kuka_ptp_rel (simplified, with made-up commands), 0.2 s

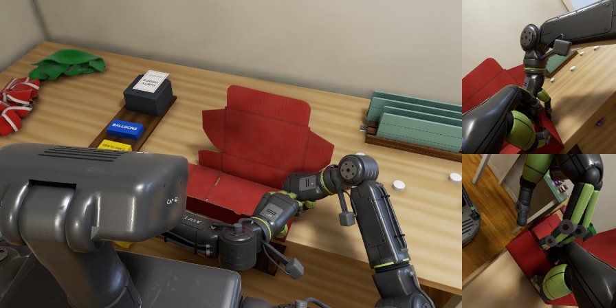R joints 35 41 -22 99 85 -88 -67, 465 -206 831, 21 7 -98, -8 100 5, 2, tips 17 39 121, 21 58 125, 5 54 125, -12 51 121, -28 53 110. L joints 59 -7 -86 110 -3 -95 74, 385 -198 891, 43 -18 -88, -81 35 -47, 35, tips 15 -22 124, 21 -71 125, 4 -71 125, -13 -72 122, -28 -74 109. Torso joints 340. Base. Camera -136 -185 1618, 69 16 -71, 20 -98 -2

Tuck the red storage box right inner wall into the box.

R: GRIP(0.0)
L: PTP_REL {A1 -0.06, A2 1.24, A3 -0.16, A4 0.74, A5 0.31, A6 1.71, A7 -0.41}
L: GRIP(34.7)
